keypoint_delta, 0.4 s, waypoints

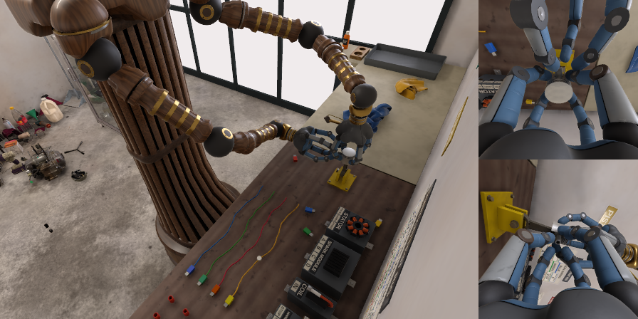R 326 867 869, 80 0 -60, -27 -90 -35, 26, tips 0 -23 179, 31 -1 181, 0 23 179, -23 0 179. L 374 859 832, 0 100 0, -17 0 98, 46, tips 0 33 178, 32 0 178, 0 -33 178, -34 0 178. Base. Camera 1016, -6 71 70, 100 8 0

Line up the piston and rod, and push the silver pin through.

R497500503489503487510502514t500501500i493501498m500500500r499500500 L499500500502501484498501514t499487494i484500493m500518491r518501492 B500500500
